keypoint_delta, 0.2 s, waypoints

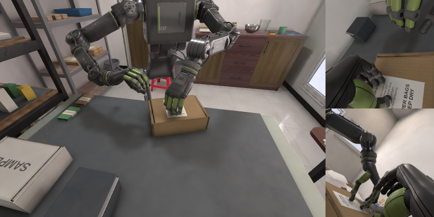R -72 283 505, 78 52 -35, 49 -85 -20, 28, tips 15 25 124, 21 68 125, 3 68 125, -13 68 121, -28 71 110. L 41 339 449, 0 100 2, 65 -1 76, 27, tips 18 -25 125, 21 -66 125, 4 -67 125, -12 -67 122, -27 -69 109. Base. Camera 437, 0 61 79, 100 1 0

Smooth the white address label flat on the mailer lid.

R500500499502497500498505501t501500500i500500500m500500500r500500500l500499500 L517508487497500494504500501t498496500i500499500m500500500r500499500l500499500 B500500500
